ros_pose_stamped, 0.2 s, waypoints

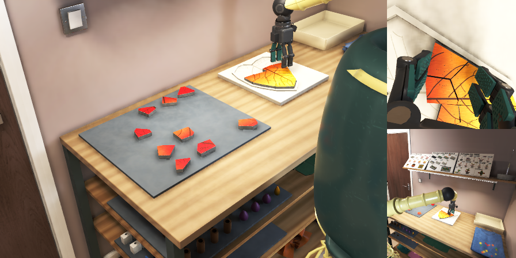R 735 -563 62, -8 3 -100, -94 34 8, 70. Base. Camera -217 861 855, 60 -57 -56, -70 -71 -3
pose: {position: {x: 0.7354, y: -0.5631, z: 0.0623}, orientation: {x: 0.572, y: -0.819, z: -0.034, w: 0.024}}
gripper: {position: 0.0698}
base: {forward: 0.0000, left: 0.0000, turn_left: 0.000}

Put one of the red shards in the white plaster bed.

pose: {position: {x: 0.6975, y: -0.4703, z: 0.0831}, orientation: {x: 0.673, y: -0.739, z: -0.026, w: 0.019}}
gripper: {position: 0.0796}
base: {forward: -0.0002, left: 0.0000, turn_left: 0.000}
